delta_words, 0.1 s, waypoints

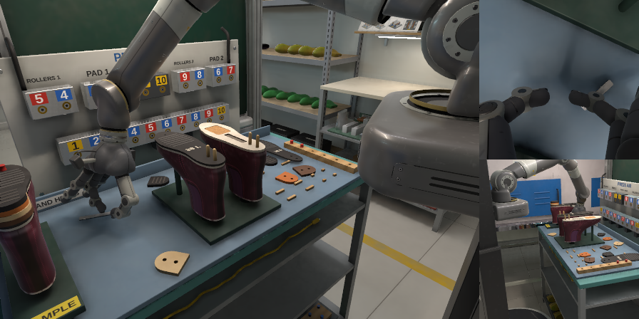R -325 425 615, -16 95 -26, -87 -1 50, 27, tips 0 -26 158, 30 123 159, 0 24 160, -30 125 157. Base. Camera 479, -1 42 91, 100 2 0

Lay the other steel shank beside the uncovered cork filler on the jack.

R left 12 up 4 away 9 tipaway 3 cw 17 tipright 2 open 2t500499500i500503498m500501500r500500500 B500500500
